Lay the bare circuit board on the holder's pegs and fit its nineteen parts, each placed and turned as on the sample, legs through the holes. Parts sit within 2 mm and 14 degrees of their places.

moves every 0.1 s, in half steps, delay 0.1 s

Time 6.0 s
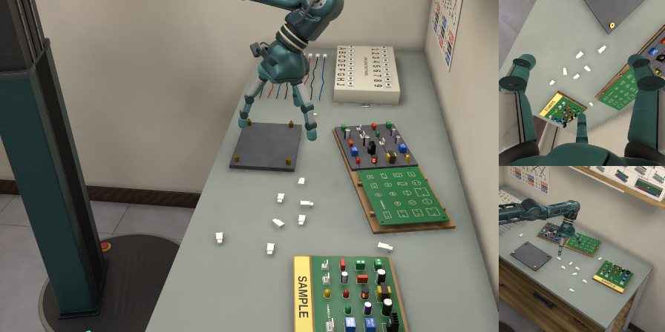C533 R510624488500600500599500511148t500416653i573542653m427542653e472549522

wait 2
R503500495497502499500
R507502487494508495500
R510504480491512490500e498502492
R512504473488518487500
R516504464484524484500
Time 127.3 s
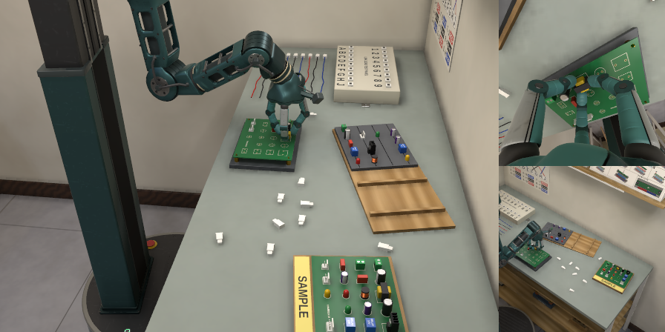C533 R514663542500600500406500465021t500481652i517510652m484509652e441631557

Rt500509496i490493495m511493495
Rt500503499i497498499m503498499
Rt500499500i501500500m499500500
Rt500499500i501501500
Rt500498500i502501500m499501500
Rm499501500
Rt500498499m499501499
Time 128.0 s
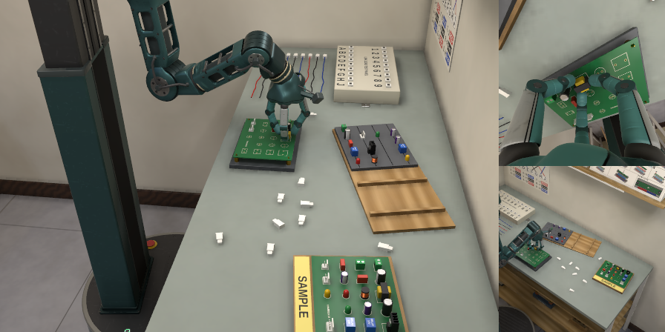C533 R514662542500600500406500465027t500478652i519511652m482511653e441631557

Rt500499500
Rm498501500
Ri501500500
Rt500499500
hold
Rt500498500i502501500m498501500
R500494500
R500490500t500497500i503502500m497502500
R500482500
R500476500t500503500i497498500m503498500
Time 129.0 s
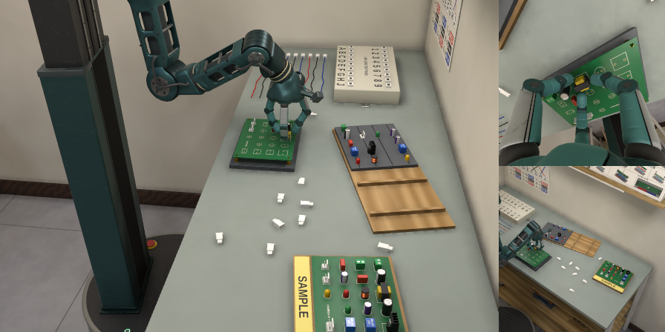C533 R514662542500600500406500465034t500475652i521512652m478513652e441631557

R504466498t500505500
R511462495500496500500
R536466483500488500500t500505500i496498500m504498500
R564476468500478500500t500505500i496498500m504498500
R586486458500472500500i496498500m504498500
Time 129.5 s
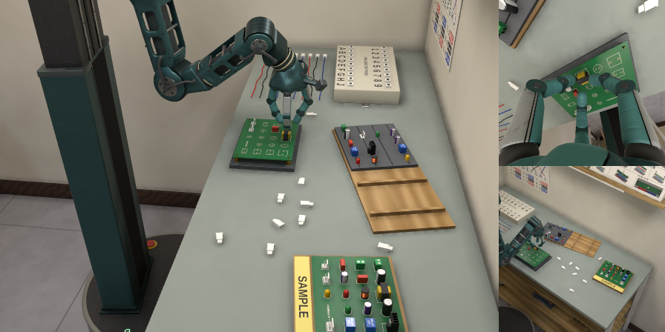C533 R517654540500600500408500462026t500479652i518511652m481511652e448630554

R597492453500470500500t500503499i496498498m504498498
R599496452500468500500t500507497i491495496m509495496
R599498452500468500500t500502499i498499499m503499499
R597504453499470498500t500505498i494496497m507496497
R595508454499470498500t500508497i490494495m510494495
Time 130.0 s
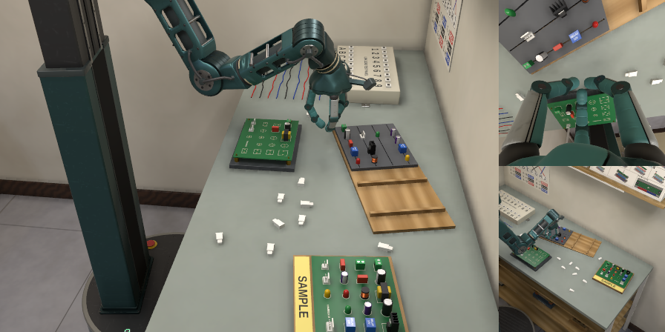C533 R541652529499600500421500438009t500487650i511506650m489506650e473620543

R588514457499472498500t500497502i504502502m496502502
R577516462499476498500t500494503m493504504
R562522471499480498500i507504504
R545526479499486498500
R524528489500492500500
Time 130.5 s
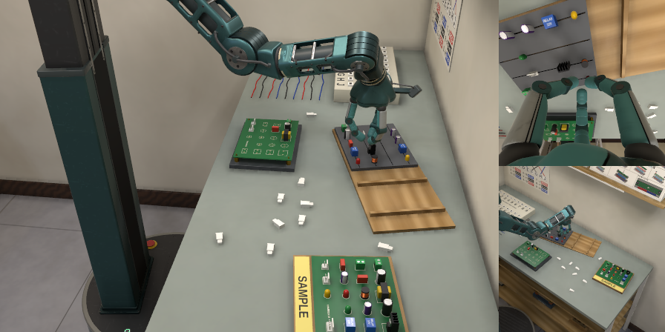C533 R563655518500600500438500422015t500484652i513508652m487508652e492603533

R508526494
R500516500
R500506500
hold
hold
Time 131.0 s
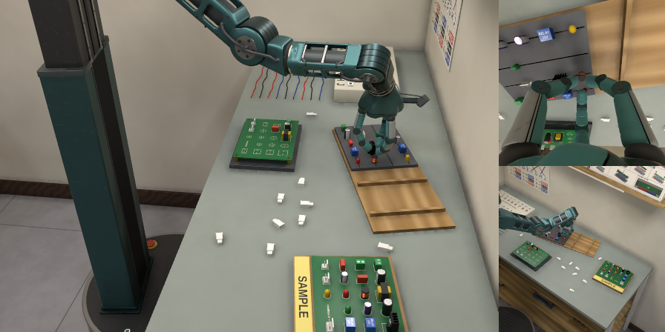C533 R566660517499600500440500420017t500483653i514508652m486508652e496598531

R500502500
R500512500
R500524500
R500530500
R500528500
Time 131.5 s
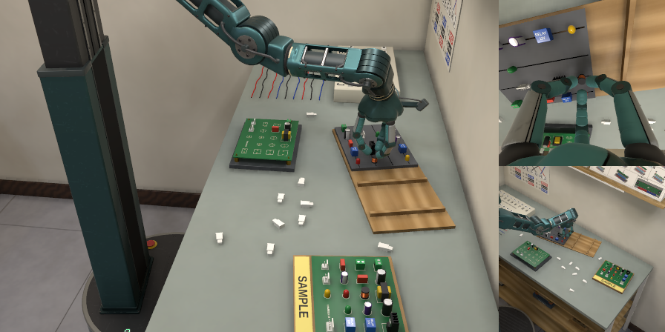C533 R566663517499600500440500420017t500483653i514508652m486508652e496598531

R500520500
R500514500
hold
hold
hold
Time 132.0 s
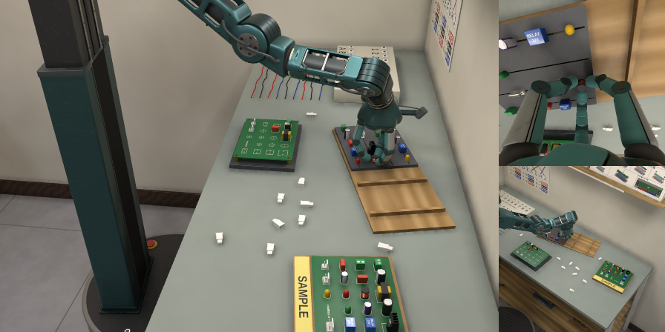C533 R566667517500600500440500420017t500483653i514508652m486508652e497596530

Rt500505500i496498500m504498500
hold
Rt500505500i496497500m504497500
Rt500501499i498499499m502499499
Rt500506497i492496496m508496496
Rt500511494i486492491m514492491
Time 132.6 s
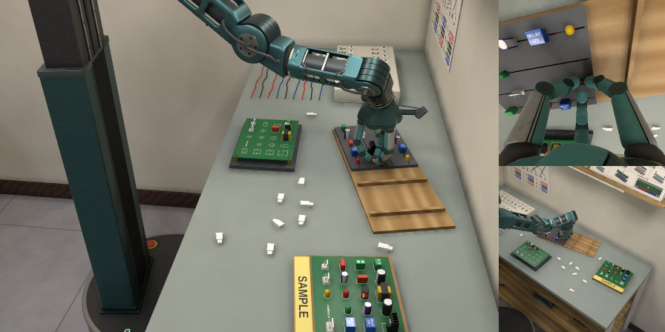C533 R566667517500600500440500420011t500487653i512507653m488507653e497597530

Rt500513493i484490489m517490489
Ri484491490m516491490
R500490500
R500472500
R498450501
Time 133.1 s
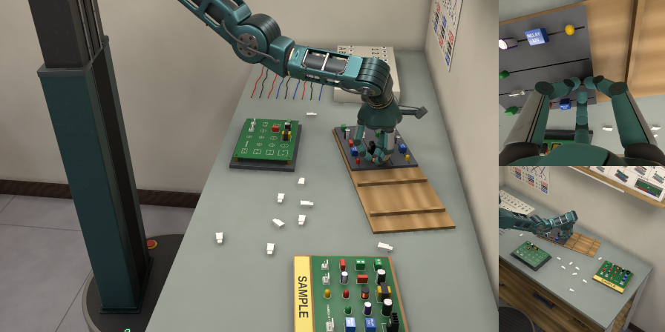C533 R566667517499600500440500420008t500488652i511506652m489506652e497597530

R491434504
R473434513500502500500
R443452524500506500500
R418470536500510500500
R403482543501510502500
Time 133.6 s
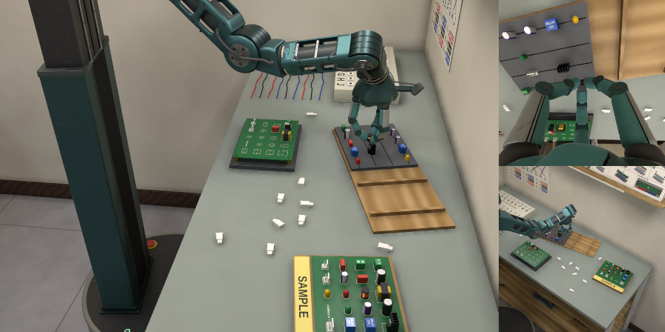C533 R558652520500600500438500421008t500488652i511506652m489506652e486609535

R399488545501510502500
R399494545501512502500
R399498545501512502500
R399502545501512502500
R399504545501512502500
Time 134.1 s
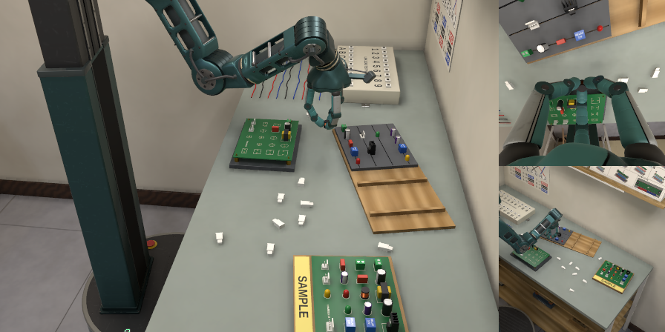C533 R536649530501600500431500427008t500488652i511506652m489506652e470622543

R401506544501512502500
R405510542501510502500
R416516537501508502500
R435526530501506502500
R466540516501504502500
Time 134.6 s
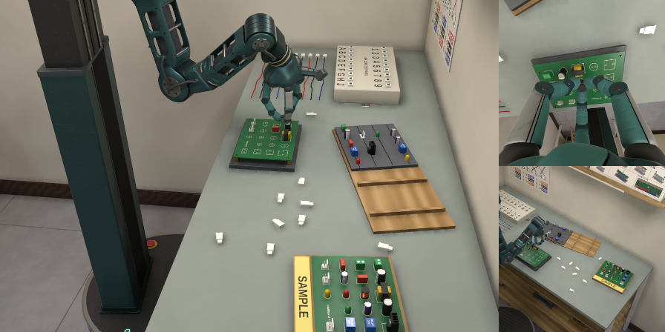C533 R511651541501600500425500434008t500488652i511506652m489506652e448630553

R489548505
R500542500
R502530499
R500514500
hold
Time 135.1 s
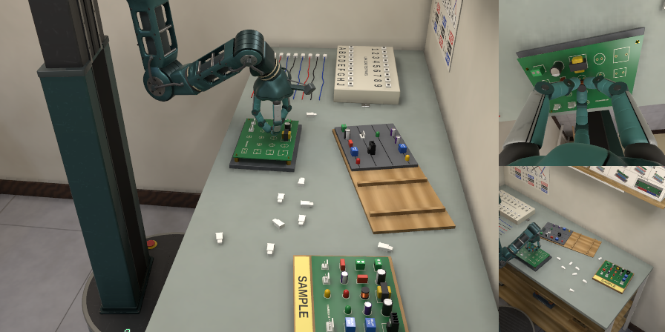C533 R506661543500600500424500435008t500488652i511506652m489506652e439631558

hold
hold
hold
R502502499
hold
R502506499
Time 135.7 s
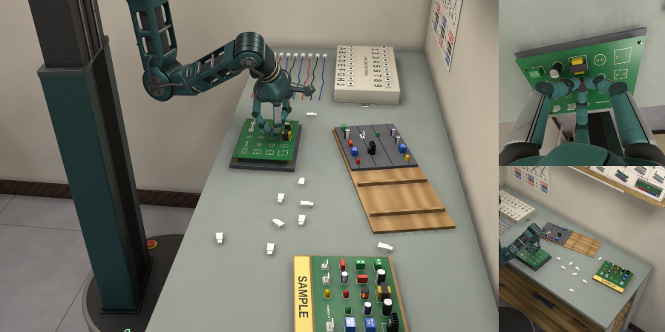C533 R506662543500600500424500435008t500488652i511506652m489506652e439631558

R500508500
hold
R498504501
R500506500
R500508500
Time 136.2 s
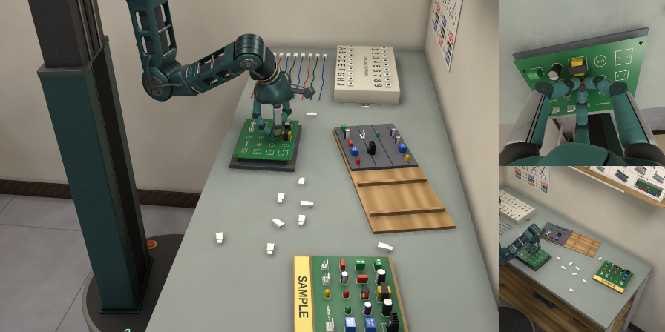C533 R506663543500600500424500435008t500488652i511506652m489506652e438631558

R500506500
hold
hold
Rt500510495i487493492m513492492
Rt500504498i494497497m506497497
Rt500499500i501500500m499500500
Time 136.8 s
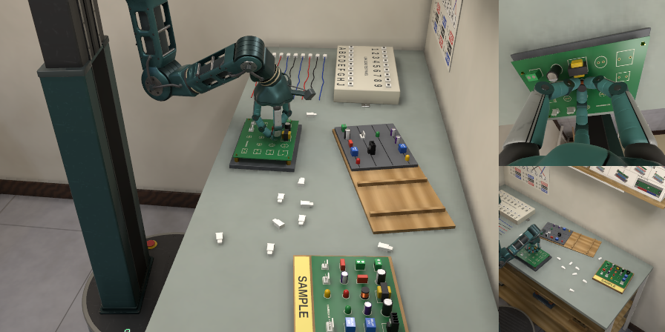C533 R507664543500600500424500435009t500488652i511506652m489506652e438631558

Rt500499500
Rt500498500i501501500m499501500
Rt500498500i502501500m498501500
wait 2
Rt500499500
Rt500499500
Rt500499500
Rt500499500i501500500
Rt500498500i502501500m498501500
R500496500t500498500
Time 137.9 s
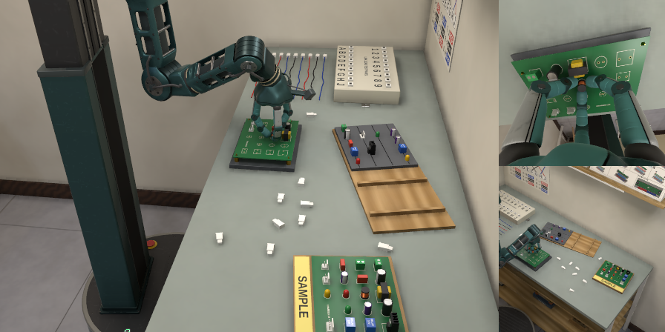C533 R507664543500600500424500435017t500483652i514508652m486508652e438631558

R500490500
R500484500t500498500i502501500m498501500
R500480500t500498500
R500484500
hold
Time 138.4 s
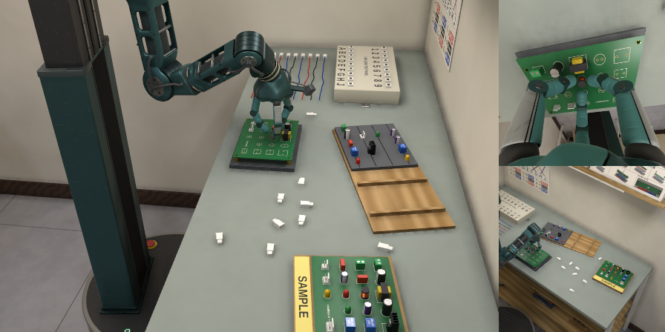C533 R506660543500600500424500435023t500480652i517510652m483510652e439631558

hold
hold
R500496500
R500486500e498486501
R500468500e498468501
R500454500e500456500
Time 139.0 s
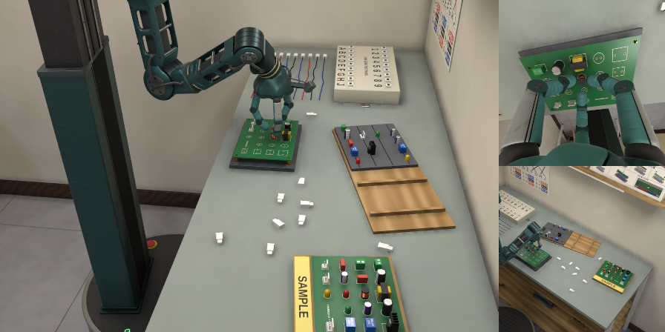C533 R507658543500600500424500435023t500480652i517510652m483510652e440630557

R500448500e502456499
R500450500e502456499
R500462500e496456502
R500480500e493468503
hold
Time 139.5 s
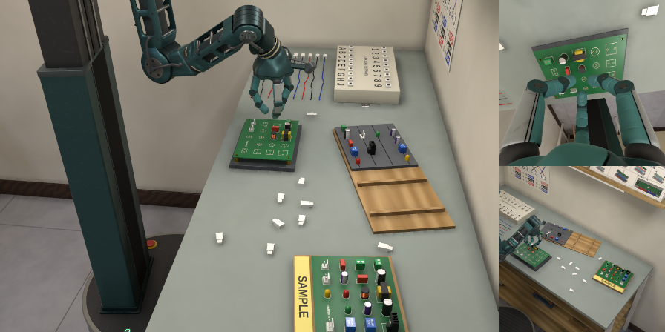C533 R506646543500600500424500435023t500480652i517510652m483510652e440619557

hold
hold
hold
R518498501500492500500t500501500i499500500m501500500
R534498502500482500500t500502499i497498499m503498499
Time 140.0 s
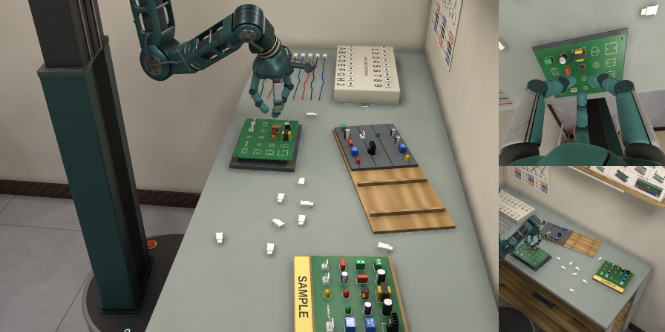C533 R507646543500600500424500435023t500480652i517510652m483510652e439617558

R553500504500472500500t500506497i492495496m508495496
R562500504500466500500t500501499i498499499m502499499
R568498504500462500500t500505498i494497497m506497497
R568496504502460499500t500508497i491495495m509495495
R568496504502460499500t500510496i488493493m512493493
